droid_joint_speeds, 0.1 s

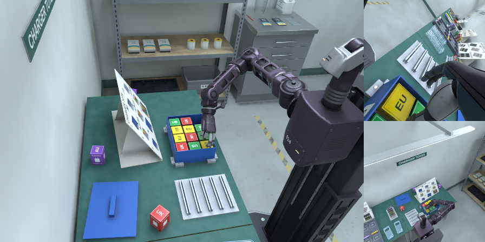R joints 76 88 -101 119 115 -44 -81, 341 -265 120, 17 1 -99, 3 100 2, 64, tips 12 1 105, 20 78 106, 5 78 105, -8 34 55, -18 33 50. Torso joints 702. Base. Camera 693 592 998, -20 -74 -65, -98 21 6

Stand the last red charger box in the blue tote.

[1.03, -0.62, -1.00, 0.00, -0.47, 0.47, 1.27, 0.19, 0.000, 0.000, 0.000, 0.000, 0.000, 0.000, 0.000, 0.000, 0.000, 0.000, 0.000, 0.000, 0.000, 0.000, 0.000, -0.001, 0.000, 0.000, 0.00]
